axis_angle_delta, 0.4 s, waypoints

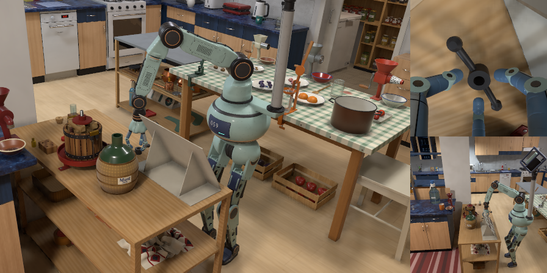R 407 -258 42, 0 -1 -100, 87 50 0, 51, tips 0 -34 146, 29 17 147, -29 17 147. Base. Camera 1509 1211 1021, -66 -61 -44, -70 71 8

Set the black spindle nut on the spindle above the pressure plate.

position: 0.0 0.0 -2.0; rotation: -0.50 -0.86 -0.09 0.1; gripper: 3.6; thumb: 0.0 0.7 0.0; index: -0.8 -0.4 0.0; middle: 0.8 -0.5 0.0
base: 0.0 0.0 0.0
